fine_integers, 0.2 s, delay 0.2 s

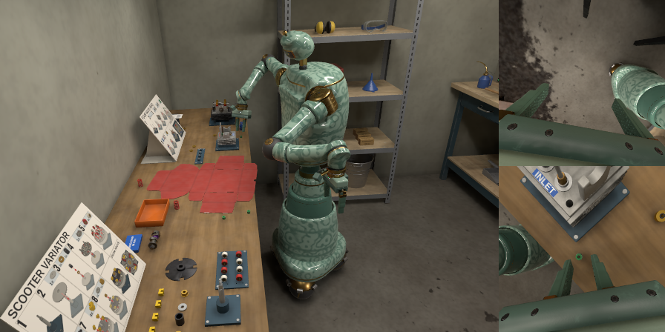R 308 -375 50, 18 20 -96, 75 -66 0, 32. L 154 573 83, 0 0 -100, 0 -100 0, 110. Base. Camera 711 1599 832, -20 -87 -46, -97 24 -4
30848,-37500,4965,-27438,-12420,-3710,3196,15416,57329,8290,-31399,0,17,11000,0,0,0

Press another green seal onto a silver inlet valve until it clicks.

30625,-36720,2353,-27431,-12423,-3702,2796,15431,57336,8277,-31400,5,18,11000,8,5,-1
